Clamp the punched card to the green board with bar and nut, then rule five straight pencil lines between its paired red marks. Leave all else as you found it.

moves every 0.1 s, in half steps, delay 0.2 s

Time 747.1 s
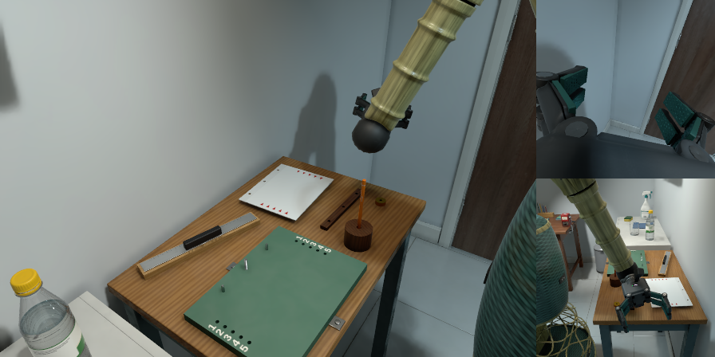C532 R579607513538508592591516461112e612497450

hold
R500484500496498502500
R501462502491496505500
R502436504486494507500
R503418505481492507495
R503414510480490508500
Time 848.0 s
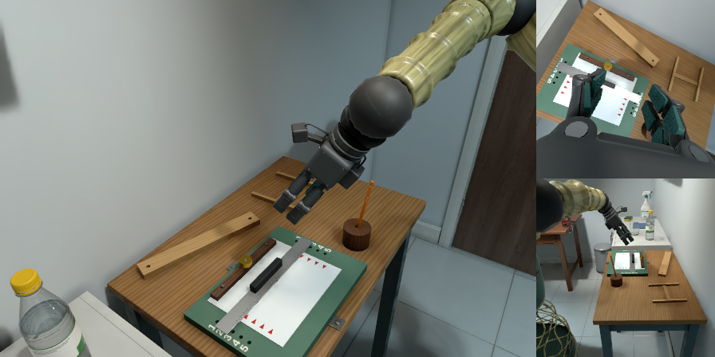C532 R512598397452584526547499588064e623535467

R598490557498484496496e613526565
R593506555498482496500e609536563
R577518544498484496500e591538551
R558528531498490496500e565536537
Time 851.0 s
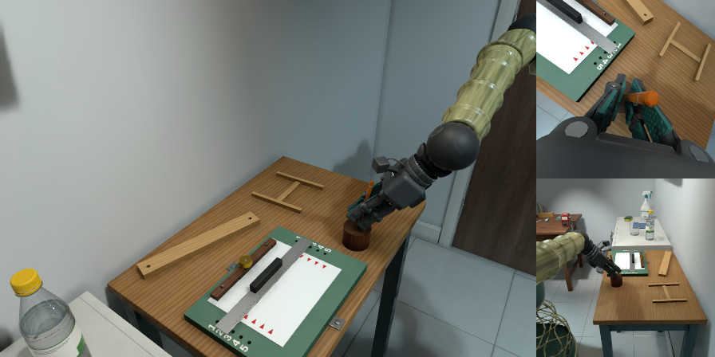C532 R544627417439577518527499596006e656559495

hold
R502474499
R505450498e518474492
R509434496e522470490
R506436493e517470490
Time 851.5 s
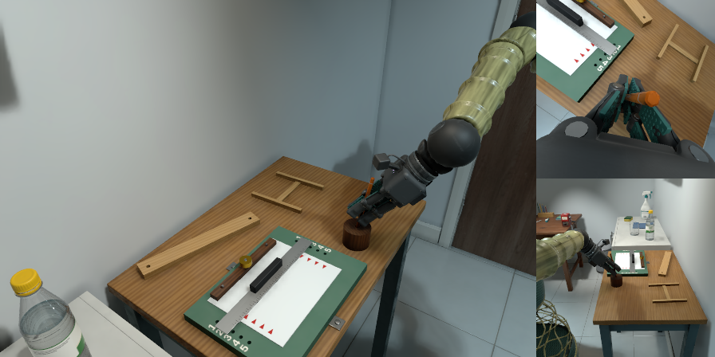C532 R544624417439577518527499596006e657558495

R485458482499496498500e492476486
R462484464497492499500e458488486
R438498449496490500500e432494480
R426500439494486501500e419498475
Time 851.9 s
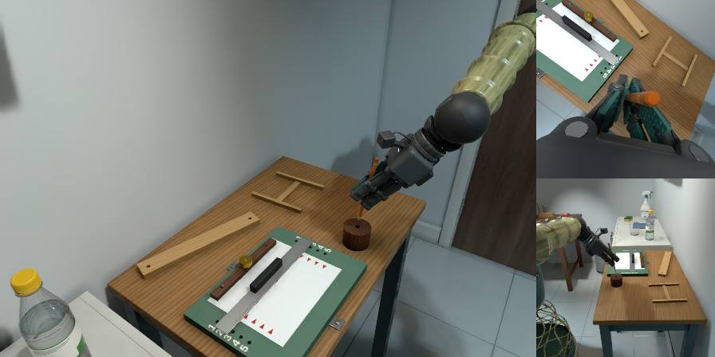C532 R543613414439578516525499597006e659552493

R422500434493484499500e415502472
R419498433493484499500e414504471
R419498433494484501500e415510468
R419498431494484501500e416512465
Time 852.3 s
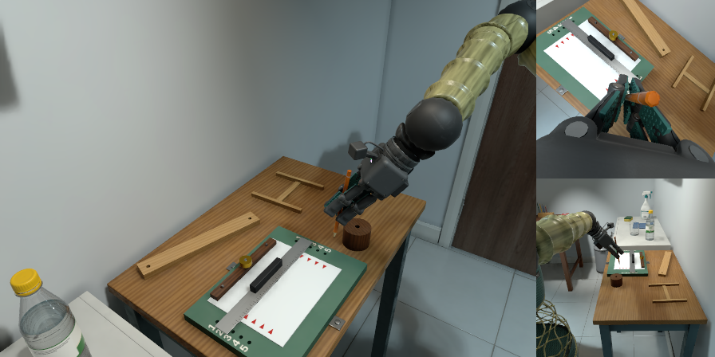C532 R528613401439579507515503599006e643551487

R421498432493484499500e420512464
R419498433493484499500e422514463
R419498433494484501500e424518462
R422498434494484501500e427522460
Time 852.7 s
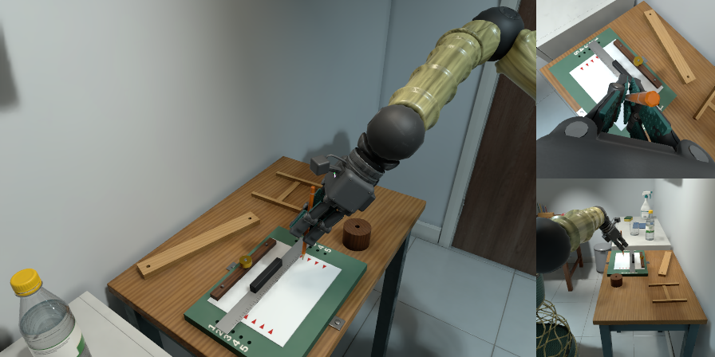C532 R510613386440580496504508600006e625553480

R432506443494488501500e435524463
R444514453496490502500e446522467
R455528463e455522474
R465538472498498501500
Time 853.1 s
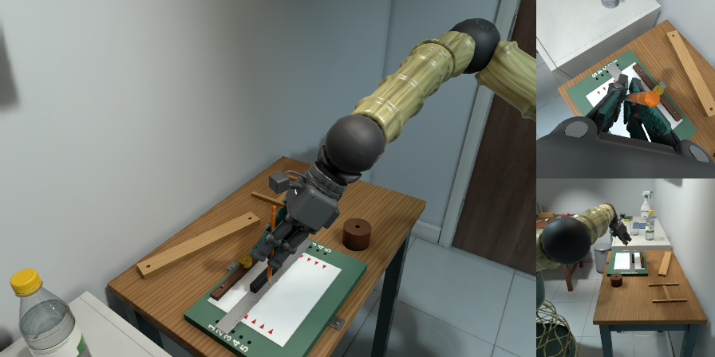C532 R495613373442580487494512599006e609556471

R473536479
R483530486
R491518491
R497506497
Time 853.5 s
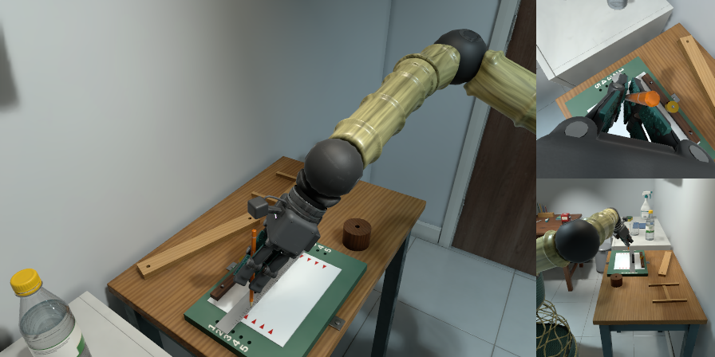C532 R487620367442580485492512599006e600561466

hold
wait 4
R499506503
R497512503e497510503
R495512504e495514504
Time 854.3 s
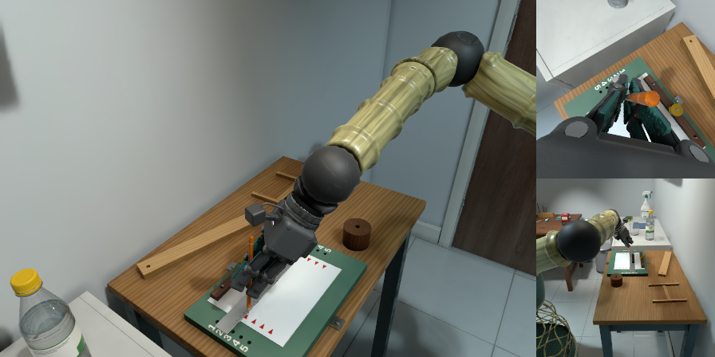C532 R487622367441580485492513599006e599561465

R494508505
R495506502
R498506501
R498504501
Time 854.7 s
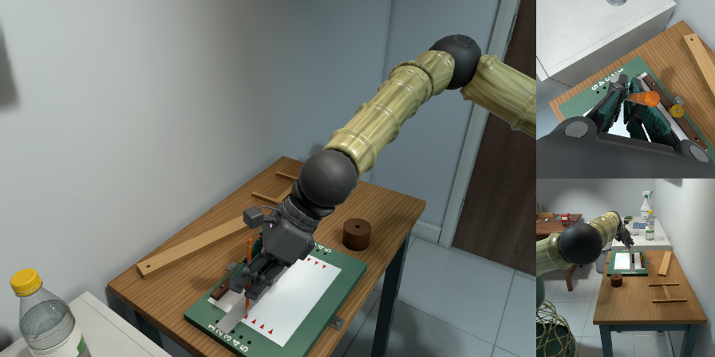C532 R486624368441580485492512599006e598563465

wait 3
R498504501
R500506504
R504506509
R509506516
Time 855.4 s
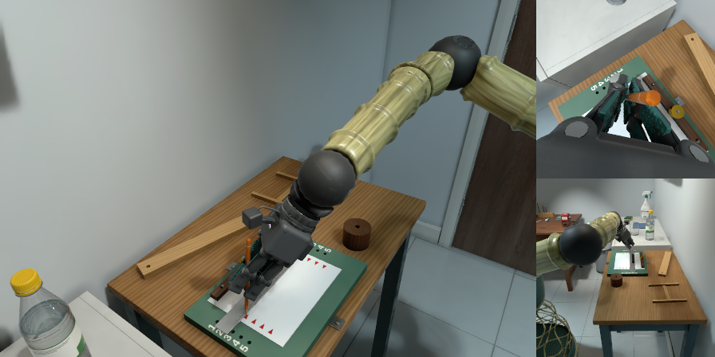C532 R485624368442580485492513599006e598564465

R513506518
R514506522
R514506522
R514506522
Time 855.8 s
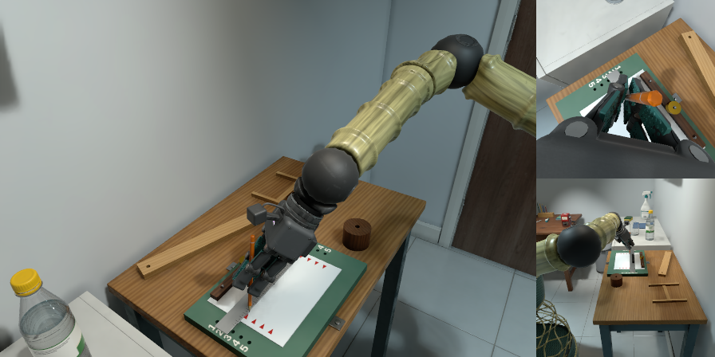C532 R487624370441579485492513599006e600564468

R514506522
R514506522
R515506524
R515506524
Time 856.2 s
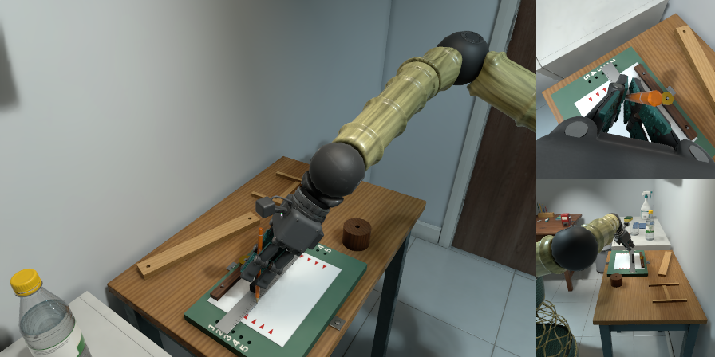C532 R490624375441579485492513599006e605563471

R514506522
R514506522
R515506524
R515506524
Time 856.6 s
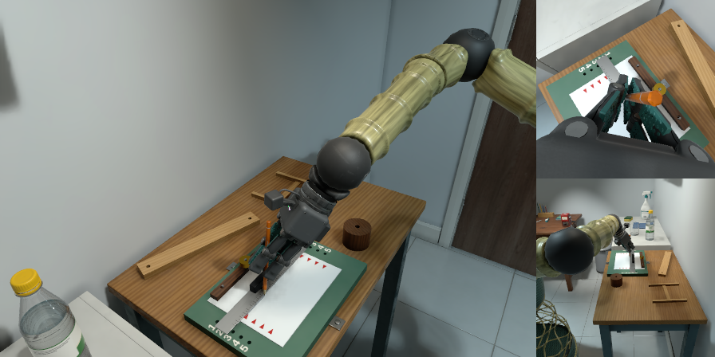C532 R494624379441579484492513599006e609562474

R514506522
R514506522
R514506522
R515506524
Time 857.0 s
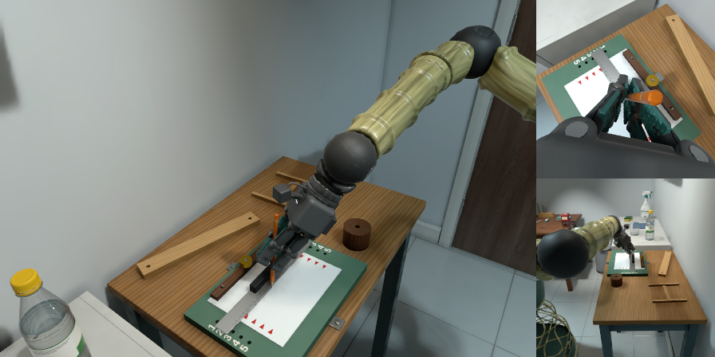C532 R497624384441579485492513599006e614562478

R514506522
R514506522
R514506522
R515506524
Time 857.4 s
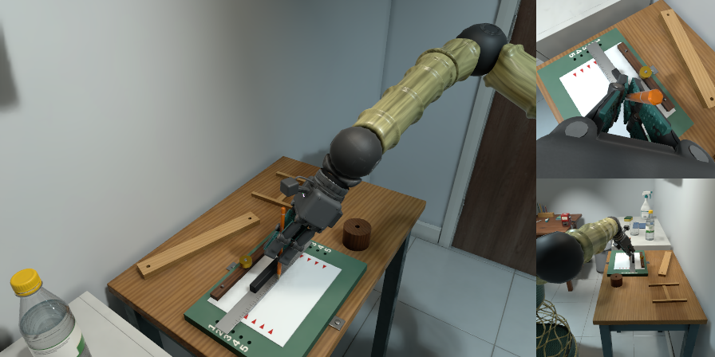C532 R501625389441579485492513599006e619561480

R515506524
R515506524
R514506522
R514506522
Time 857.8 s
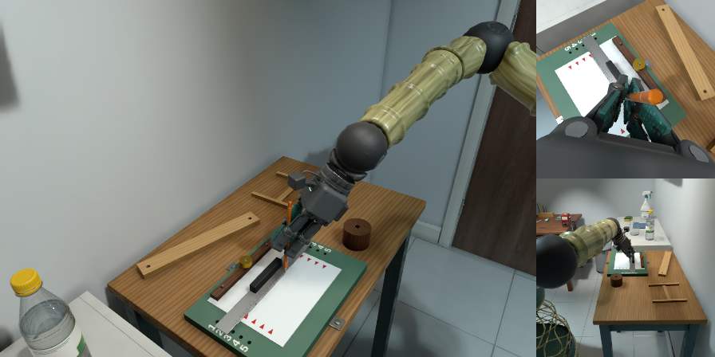C532 R504625393441579485492513599006e624561483

R515506524
R514506522
R514506522
R514506522
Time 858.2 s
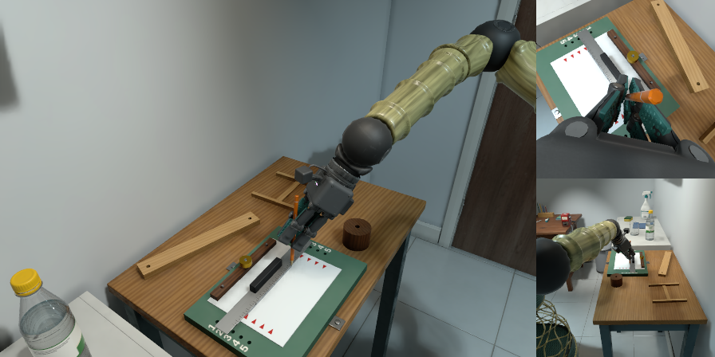C532 R507625398441579484492513599006e629561486

R515506524
R514506520
R510506517
R505506511
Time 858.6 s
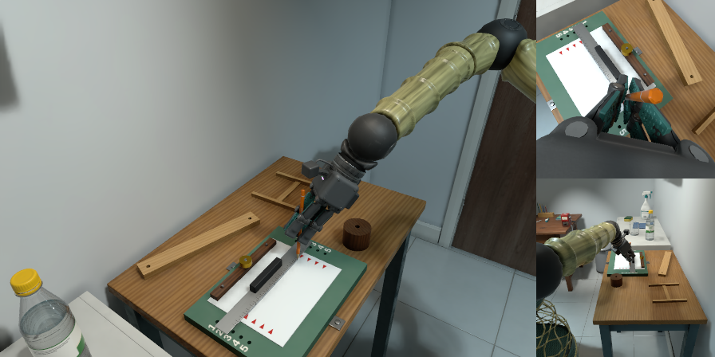C532 R511625402441579485492513599006e634561488

hold
hold
R502494499
R506486499
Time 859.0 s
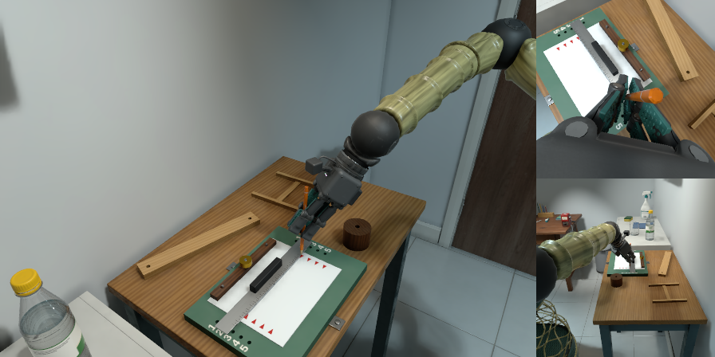C532 R512625405441580484492513599006e637561489

R512472501
R516466506
R528468514e535492510
R542472516e546496514
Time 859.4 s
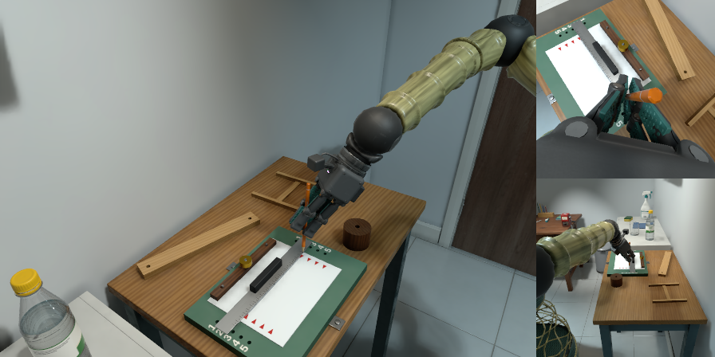C532 R514622405441580486492512599006e638558489

R557474520502504499500e560490517
R565476521504510500500e561480510
R565484523508520499500e555470501
R563490522510528498500e541466494
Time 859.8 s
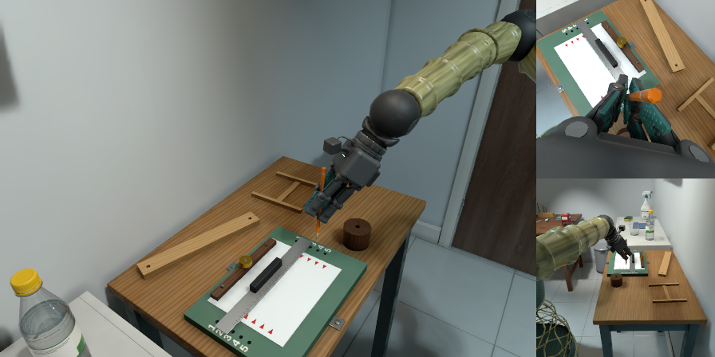C532 R522615408441580487493512599006e648556492

R559496519512530497500
R557498520513530499500
R550500519511528500500
R540504515508522499500
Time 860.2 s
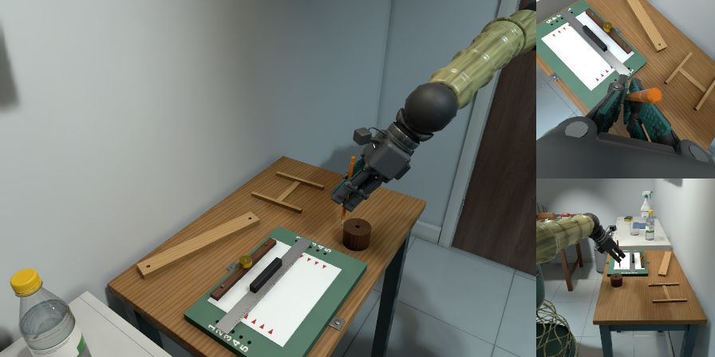C532 R536613413440580502511506599006e659550491

R521518508505512498500e498496496
R508526503e490510502
R500522500
R499508498500502500500
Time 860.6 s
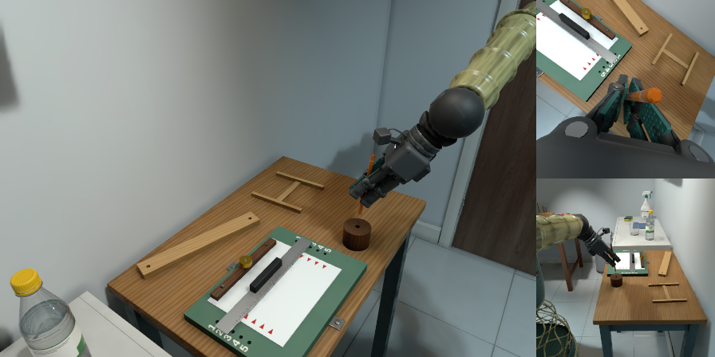C532 R545614416442580516526500597006e662545490

hold
hold
hold
R500500500
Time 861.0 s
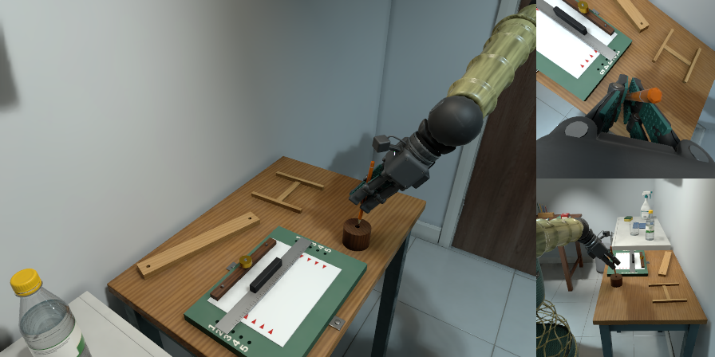C532 R545617416442580517527500596006e661546490

R500502500499498498500
R498508501
R498510501500500500500
R497512499
R499510498
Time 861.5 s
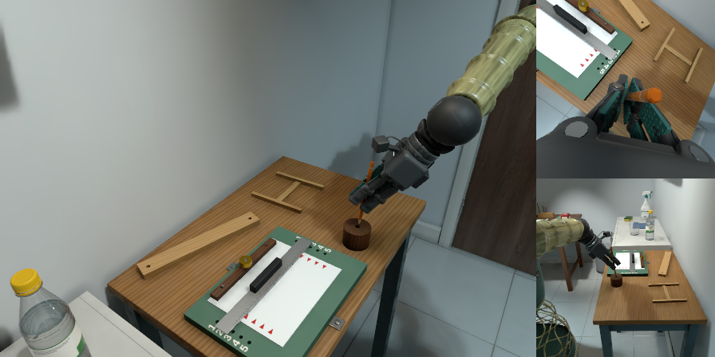C532 R545618417443580516527500596006e661546490

R500510500
R500510500
R500512500
R499512498
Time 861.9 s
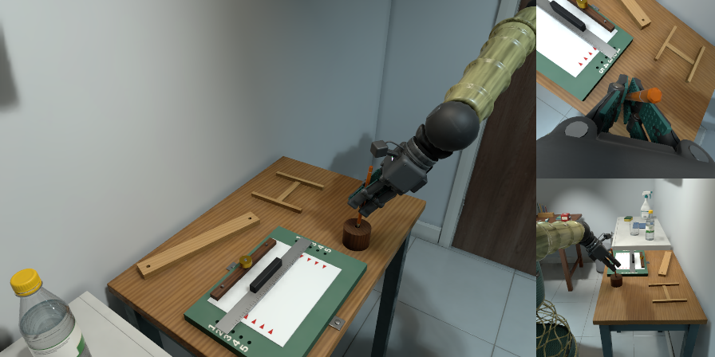C532 R544620417442580516527500596006e660547490

R497512499e494512505
R498512501
R498512501
R500510500
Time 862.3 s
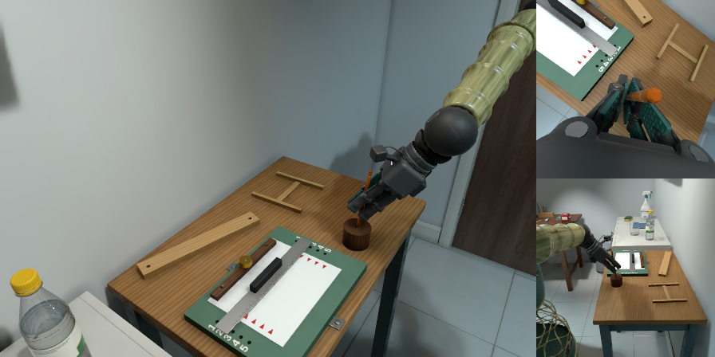C532 R544622416442580516527500596006e659548491

R499510498
R500510500
R500510500
R498510501
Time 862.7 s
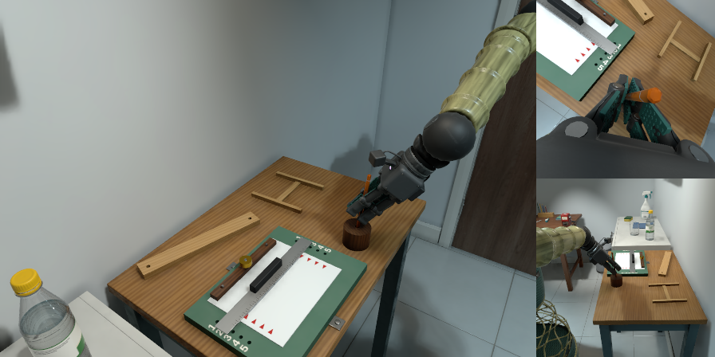C532 R544625417442580516527500596006e658550491

hold
R499502498
hold
hold
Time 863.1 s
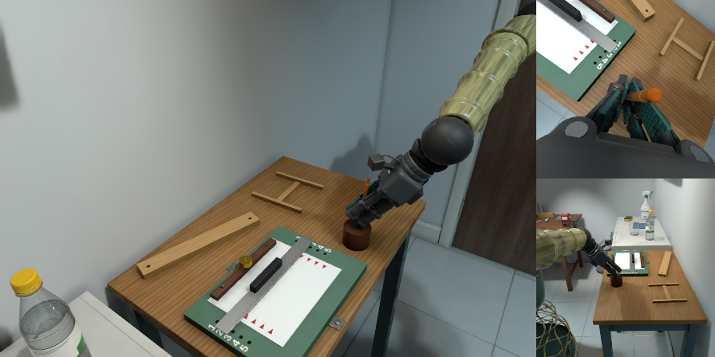C532 R544627417442580516527500596006e657550491

R500500500500500500534
hold
hold
hold
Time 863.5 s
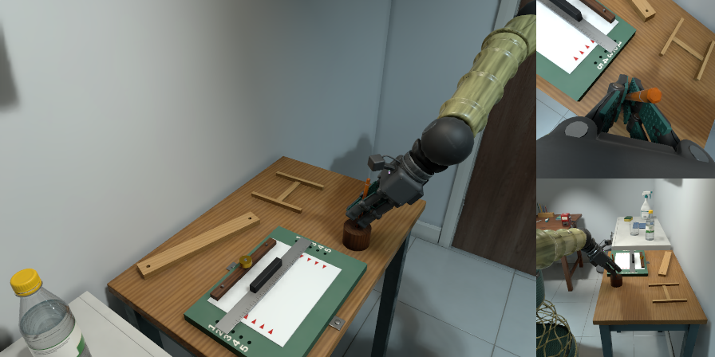C532 R544627417442580516527500596007e657550491

R500496500500500500505
R502478499
R504454498500500500508e517482494
R505432498e525474491
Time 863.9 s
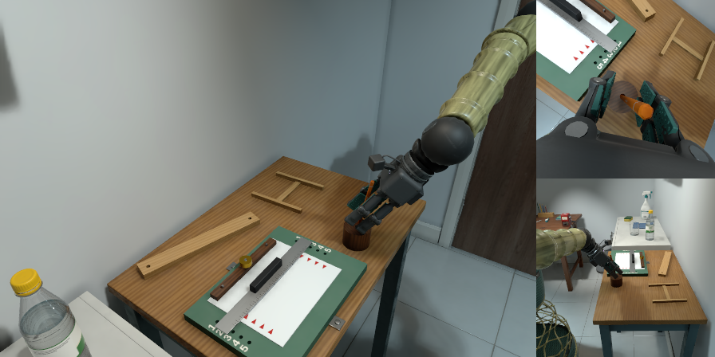C532 R544627417442580516527500596045e657550491

R505420498500500500510e530468489
R507414497e531464486
R505414496500500500510e527466486
R496422491e511466482
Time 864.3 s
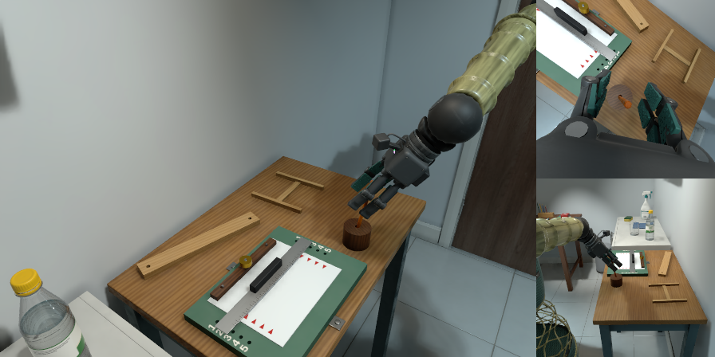C532 R545614417442580516527500596063e662545489

R484436479500500500508e492468477
R462456464e458468471
R442480449499502498507e426470463
R435504439499508498500e406468452
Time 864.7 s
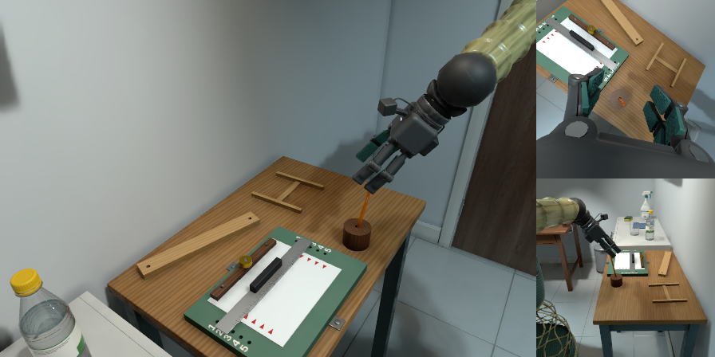C532 R544597414442580516527500596080e665537486

R439524433499514498508e398468443
R442544430500520500500e385474435
R440562426499524498507e376484429
R440574426499524498500e373494423
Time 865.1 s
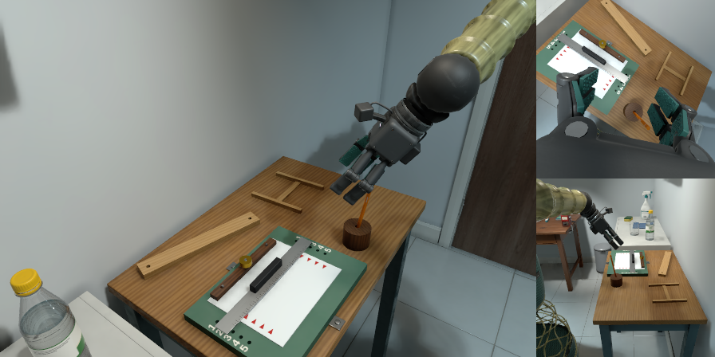C532 R532597402445581519532500595094e646531476

R445580431500522500507e381504422
R450582439500522500500e390514427
R456580445500520500500e402522433
R466568458500514500500e424522449
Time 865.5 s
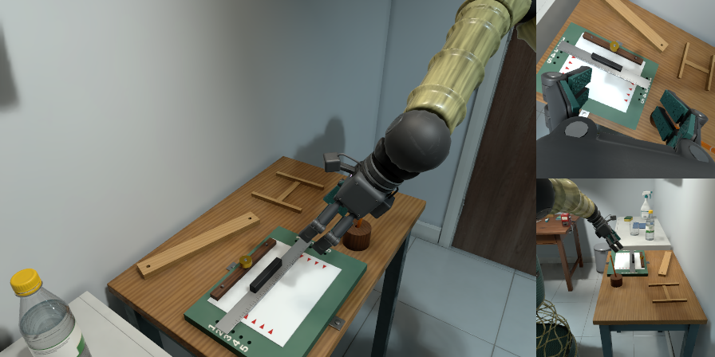C532 R519612387450582528549500587108e620529460

R479550472501508502500e449520464
R490524487501504502500e475512483
R498508496
hold
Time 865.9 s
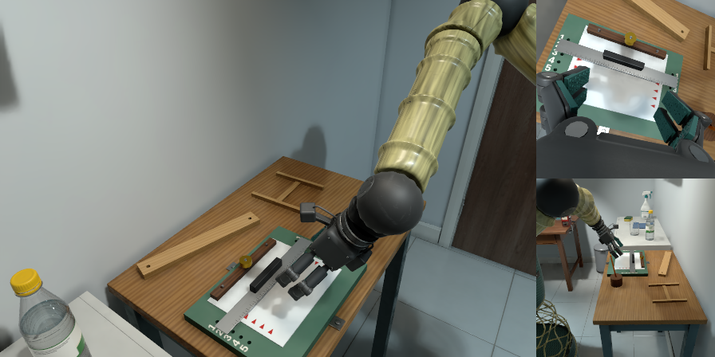C532 R511626377454582534559500581108e602533448

hold
hold
hold
hold
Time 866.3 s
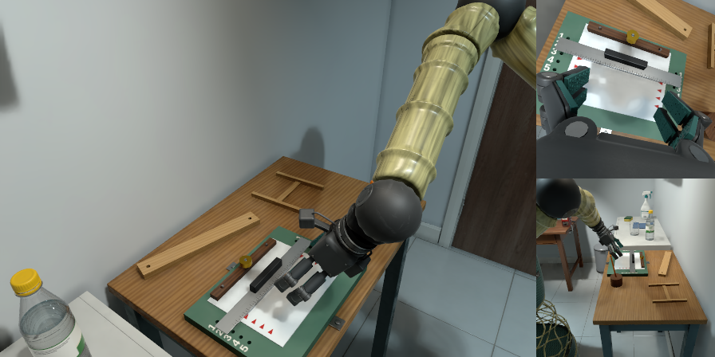C532 R511628377453582534559500581108e602534447

R482504508
R463508519500500500496
R447514528e483524506
R440516532500500500495e479532507
R441518531e480530505
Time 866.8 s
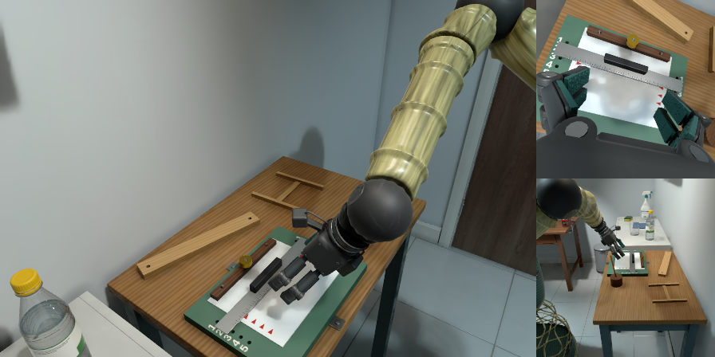C532 R507628379454582534559500581107e601535447

R451518527e484524503
R465520520e486520502
R478520514e490516502
R490512507
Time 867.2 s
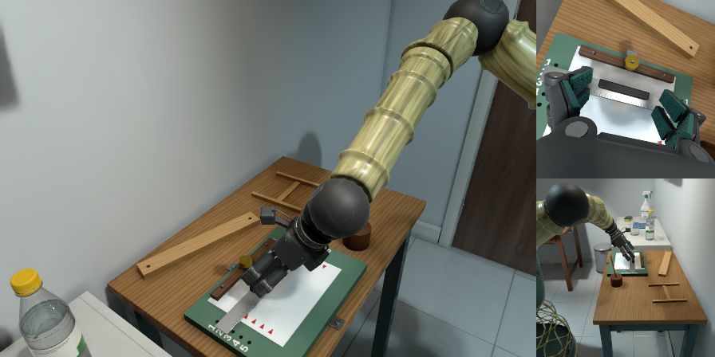C532 R495632385454582534559500581102e596541448

hold
R500500500
R500500500500500500460
R500500500500500500460
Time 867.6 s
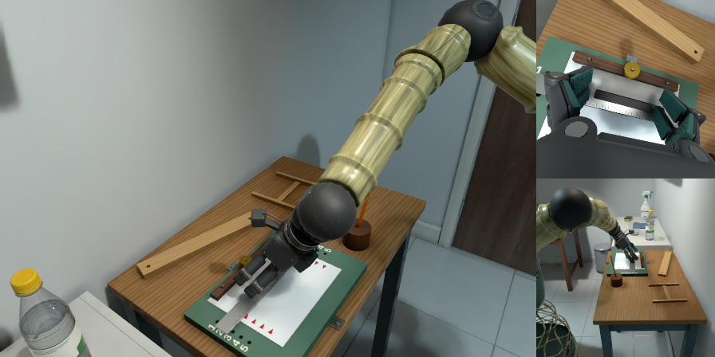C532 R492635387454582534559500581102e595543449

R502498499500500500460
R500500500500500500490
R499500498500500500490
R499500498500500500490
hold
